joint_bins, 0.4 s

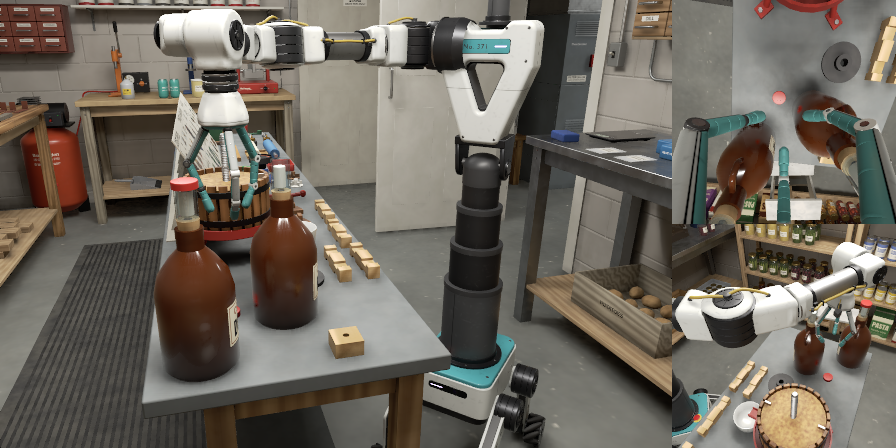R joints 92 30 -84 46 -94 94 82, 711 -234 220, -1 0 -100, -42 91 0, 59, tips 0 -36 199, 31 18 199, -31 18 200. Torso joints 377. Camera 1372 422 508, -79 -51 -33, -54 84 0

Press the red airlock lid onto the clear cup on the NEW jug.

104 123 126 111 124 102 117 87 128 128 128 128 128 128 128 128 128 128
